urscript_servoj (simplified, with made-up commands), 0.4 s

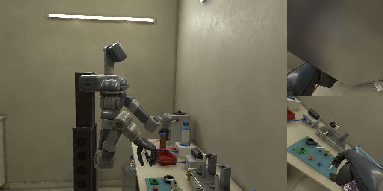R joints 107 14 -43 130 51 -115 -40, 271 -370 193, 1 0 -100, 99 16 1, 23, tips 15 28 124, 24 66 126, 7 66 125, -10 40 66, -21 40 59. L joints -13 51 85 75 -76 -54 60, 434 535 47, 16 6 -99, 34 -94 0, 7, tips 12 -37 123, 22 -59 126, 5 -59 126, -10 -41 58, -21 -39 53. Torso joints 594. Base. Camera 273 -1431 622, -2 99 -10, 100 2 2
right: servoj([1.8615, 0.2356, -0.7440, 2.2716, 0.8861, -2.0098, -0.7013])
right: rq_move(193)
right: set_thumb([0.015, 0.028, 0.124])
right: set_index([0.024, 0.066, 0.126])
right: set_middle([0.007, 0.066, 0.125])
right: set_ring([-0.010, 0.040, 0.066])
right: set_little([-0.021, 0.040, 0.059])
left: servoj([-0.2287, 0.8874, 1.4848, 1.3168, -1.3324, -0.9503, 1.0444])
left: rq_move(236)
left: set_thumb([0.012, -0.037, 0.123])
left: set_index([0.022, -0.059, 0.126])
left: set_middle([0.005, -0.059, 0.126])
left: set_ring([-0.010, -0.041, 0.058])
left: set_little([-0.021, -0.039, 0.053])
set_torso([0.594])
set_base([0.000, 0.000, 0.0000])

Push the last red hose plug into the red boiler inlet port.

right: servoj([1.8573, 0.2374, -0.7467, 2.2685, 0.8827, -2.0061, -0.6985])
right: rq_move(194)
right: set_middle([0.007, 0.065, 0.125])
left: servoj([-0.2350, 0.8957, 1.4720, 1.2949, -1.3367, -0.9495, 1.0610])
left: rq_move(255)
left: set_thumb([0.023, -0.084, 0.094])
left: set_index([0.018, -0.030, 0.112])
left: set_middle([0.004, -0.033, 0.110])
left: set_ring([-0.010, -0.042, 0.056])
left: set_little([-0.021, -0.040, 0.051])
set_base([0.000, 0.000, -0.0003])
